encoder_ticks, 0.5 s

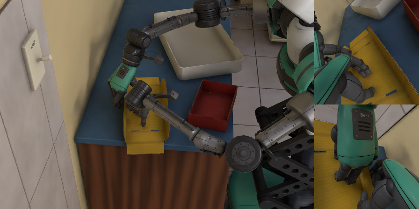R joints 89 23 -71 74 72 -69 0, 636 -22 31, -9 -11 -99, 68 72 -14, 21, tips 17 22 106, 17 72 107, 6 43 74, -9 40 66, -21 39 60. L joints 70 25 -47 78 82 -81 -50, 585 45 17, 1 -3 -100, -5 100 -3, 30, tips 15 -25 124, 23 -69 126, 7 -69 126, -10 -40 66, -22 -39 59. Torso joints 147. Base. Camera 554 1113 981, -1 -76 -65, -100 2 -1
3058,2307,1238,2886,2866,1268,2052,21,17,22,106,17,72,107,6,43,74,-9,40,66,-21,39,60,2847,2327,1518,2934,2981,1130,1479,30,15,-25,124,23,-69,126,7,-69,126,-10,-40,66,-22,-39,59,147,0,0,2048

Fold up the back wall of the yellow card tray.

3001,2427,1266,3024,2893,1307,1995,19,17,22,107,17,71,108,6,43,75,-10,40,66,-21,39,59,2831,2327,1518,2923,2984,1145,1462,30,15,-24,126,23,-69,126,7,-69,126,-10,-40,66,-21,-39,60,146,0,0,2048
